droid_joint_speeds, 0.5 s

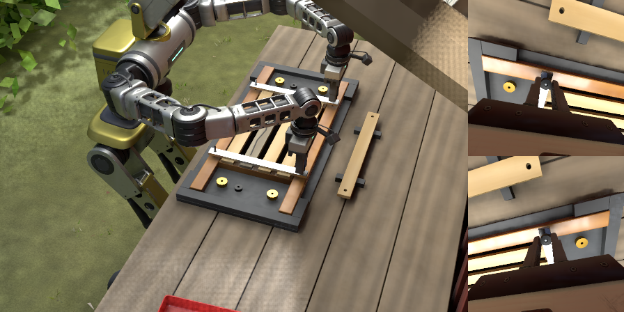R joints 102 29 -99 70 -79 91 -139, 546 -178 926, 0 0 -100, -1 -100 0, 21. L joints 99 27 -94 69 97 -93 42, 547 162 926, 0 0 -100, 0 -100 0, 21. Torso joints 321. Base. Camera 864 -1477 2130, -27 70 -66, 93 36 -1

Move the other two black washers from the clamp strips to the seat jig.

[0.12, 0.42, 0.03, 0.55, 0.02, 0.08, 0.13, 1.00, 0.13, 0.42, -0.02, 0.56, 0.08, -0.05, 0.15, 1.00, -0.003, 0.000, 0.000, 0.000]
